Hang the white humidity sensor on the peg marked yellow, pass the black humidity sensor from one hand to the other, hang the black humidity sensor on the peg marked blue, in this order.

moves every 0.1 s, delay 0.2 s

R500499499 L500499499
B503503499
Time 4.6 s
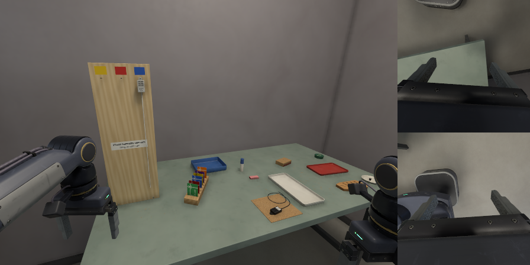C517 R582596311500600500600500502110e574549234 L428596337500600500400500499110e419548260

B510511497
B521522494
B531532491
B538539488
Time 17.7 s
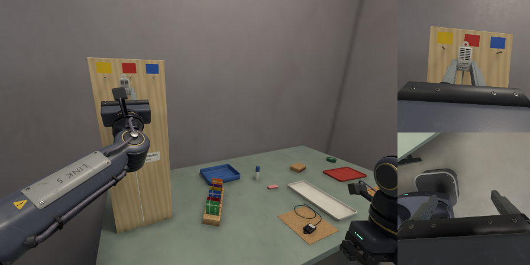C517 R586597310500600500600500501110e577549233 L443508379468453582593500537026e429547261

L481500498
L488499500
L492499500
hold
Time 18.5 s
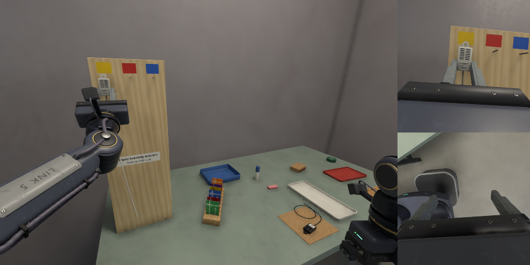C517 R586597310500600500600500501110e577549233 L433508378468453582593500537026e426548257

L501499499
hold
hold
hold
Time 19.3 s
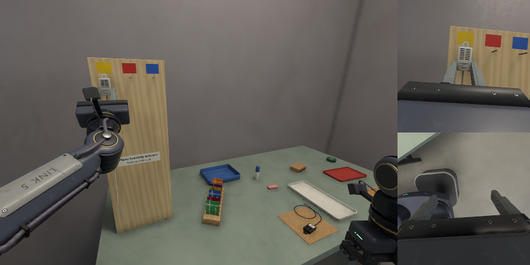C517 R586597310500600500600500501110e577549233 L434508379468453582593500537026e426548258

hold
hold
hold
hold
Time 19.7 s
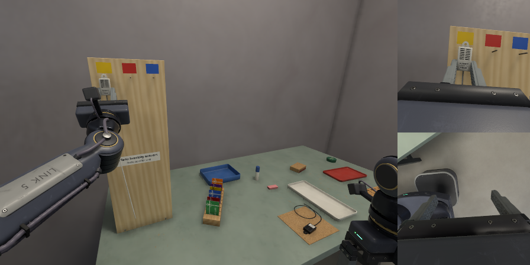C517 R586597310500600500600500501110e577549233 L434508379468453582593500537026e426548258

hold
hold
hold
hold
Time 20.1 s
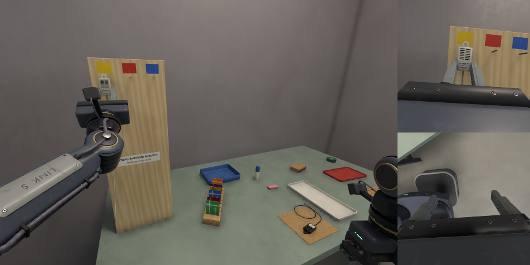C517 R586597310500600500600500501110e577549233 L434508379468453582593500537026e426548258

hold
hold
hold
hold
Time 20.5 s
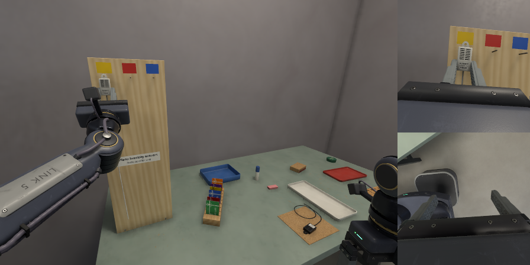C517 R586597310500600500600500501110e577549233 L434508379468453582593500537026e426548258

hold
hold
L499501500
L499502502
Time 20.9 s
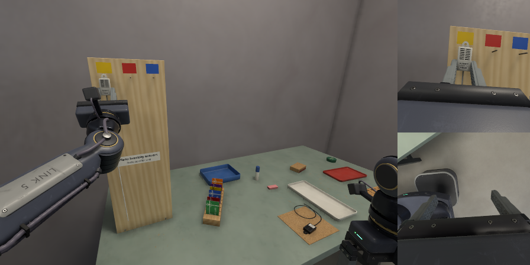C517 R586597310500600500600500501110e577549233 L434508379468453582593500537026e426548258

L498502504
L497501505
L496500507
L496500509
